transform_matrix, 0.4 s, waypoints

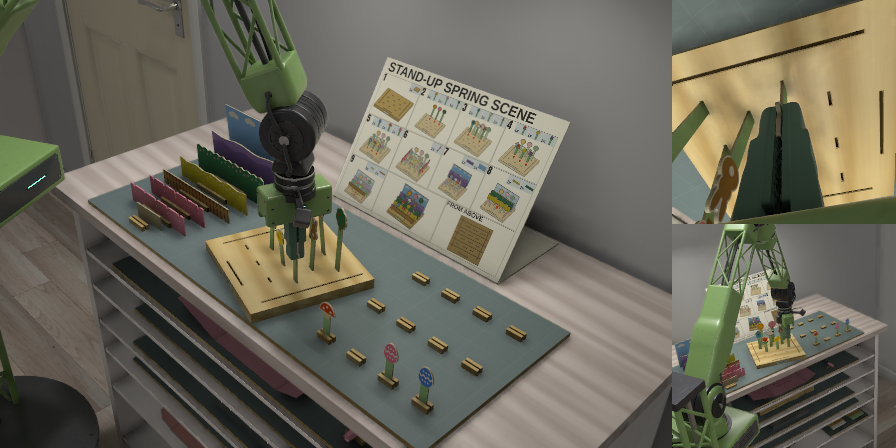R 752 61 73, -1 -1 -100, -71 -70 1, 2. Base. Camera 1149 -917 806, -27 80 -53, 95 32 1
matrix: 0.703 -0.711 -0.006 0.752 -0.711 -0.703 -0.008 0.061 0.002 0.010 -1.000 0.073; gripper: 0.002
base: 0.000 0.000 0.000

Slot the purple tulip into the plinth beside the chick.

matrix: 0.703 -0.710 -0.033 0.754 -0.711 -0.702 -0.039 0.063 0.005 0.051 -0.999 0.067; gripper: 0.000
